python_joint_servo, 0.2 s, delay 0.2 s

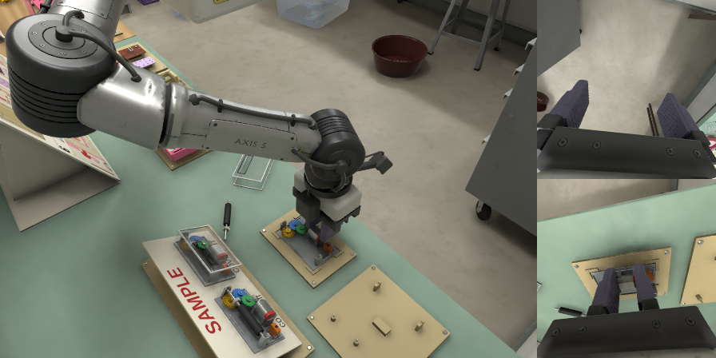R joints 88 39 -112 100 84 -67 -27, 514 -196 40, 0 0 -100, 100 0 0, 24. L joints 87 46 -74 71 84 -102 24, 625 384 253, 0 0 -100, 0 -100 0, 94. Torso joints 306. Camera 786 -500 571, -56 41 -72, 62 79 -3
right.servo_j([1.537, 0.679, -1.960, 1.747, 1.465, -1.172, -0.477])
right.gripper.move(0.024)
left.servo_j([1.523, 0.806, -1.295, 1.237, 1.459, -1.787, 0.415])
left.gripper.move(0.094)
torso.move(0.306)

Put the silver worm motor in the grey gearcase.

right.servo_j([1.536, 0.678, -1.960, 1.745, 1.465, -1.171, -0.478])
right.gripper.move(0.039)
